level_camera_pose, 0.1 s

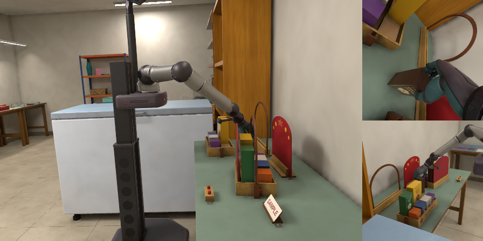R 366 397 1465, 30 94 -15, 45 0 89, 49, tips 16 14 124, 21 78 126, 4 78 126, -12 78 121, -28 74 109. Base. Camera 523, -1 17 99, 100 5 0
R591599616530594485545500589049t500500500i500500500m500500500r500500500l500500500 B500500500

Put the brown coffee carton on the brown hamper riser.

R591591617529594483551500586035t500508499i499495499m500497499r500499500
